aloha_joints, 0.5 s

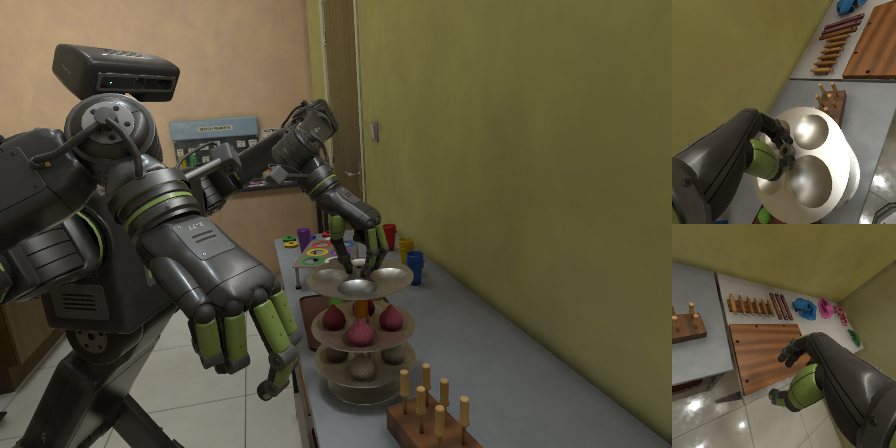R joints 113 78 -84 121 76 -94 59, 421 -363 271, 0 1 -100, 94 -34 0, 43, tips 15 17 125, 24 76 125, 6 76 125, -10 40 66, -22 39 59. L joints 120 23 -102 113 77 -73 84, 451 0 226, 2 -1 -100, -98 18 -2, 15, tips 15 -32 124, 24 -62 125, 6 -63 125, -10 -43 56, -22 -42 51. Torso joints 409. Base. Camera 582 -655 479, -24 94 -25, 97 23 -7
[2.091, 0.399, -1.780, 1.974, 1.343, -1.267, 1.469, 0.15, 0.015, -0.032, 0.124, 0.024, -0.062, 0.125, 0.006, -0.063, 0.125, -0.010, -0.043, 0.056, -0.022, -0.042, 0.051, 1.974, 1.361, -1.462, 2.107, 1.333, -1.645, 1.035, 0.45, 0.015, 0.017, 0.125, 0.024, 0.076, 0.125, 0.006, 0.076, 0.125, -0.010, 0.040, 0.066, -0.022, 0.039, 0.059, 0.409, 0.000, 0.000, 0.000]

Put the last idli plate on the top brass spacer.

[2.045, 0.392, -1.809, 2.000, 1.271, -1.252, 1.521, 0.01, 0.014, -0.037, 0.122, 0.023, -0.059, 0.124, 0.006, -0.061, 0.123, -0.010, -0.043, 0.056, -0.021, -0.042, 0.051, 1.974, 1.362, -1.461, 2.108, 1.333, -1.645, 1.035, 0.45, 0.015, 0.018, 0.125, 0.024, 0.076, 0.125, 0.006, 0.075, 0.125, -0.010, 0.040, 0.066, -0.021, 0.039, 0.059, 0.409, 0.000, 0.000, 0.000]
